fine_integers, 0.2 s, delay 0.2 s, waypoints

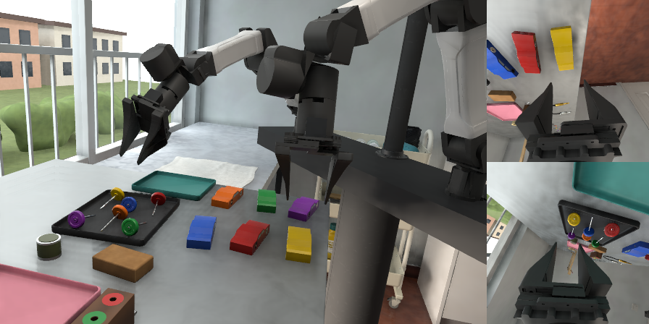R 665 -21 875, 63 47 -62, -74 62 -28, 40. L 433 287 883, 15 27 -95, -84 54 2, 58. Camera 778 763 1090, -41 -87 -27, -91 41 8
66501,-2114,87482,-10785,19673,1527,3999,43256,28662,88316,-13647,25266,2437,5788

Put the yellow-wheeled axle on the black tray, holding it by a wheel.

done
